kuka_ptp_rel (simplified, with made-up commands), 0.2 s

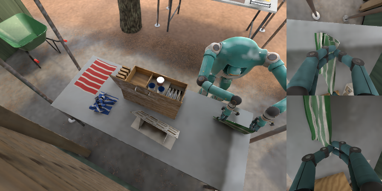R joints 92 30 -47 78 56 -102 65, 610 -50 165, 25 -4 -97, 96 -15 25, 0, tips 0 -11 144, 12 2 146, -12 2 146. L joints 93 55 -59 82 -104 84 38, 634 190 168, 25 -5 -97, 96 -15 25, 0, tips 0 8 145, 12 -4 146, -12 -4 146. Torso joints 425. Base. Camera 1221 -516 1382, -46 -17 -87, -29 96 -3

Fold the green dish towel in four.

R: PTP_REL {A1 1.96, A2 0.37, A3 -0.34, A4 -0.97, A5 -2.37, A6 1.31, A7 -0.96}
L: PTP_REL {A1 1.63, A2 -0.91, A3 0.63, A4 -2.95, A5 -1.27, A6 -1.76, A7 -1.68}
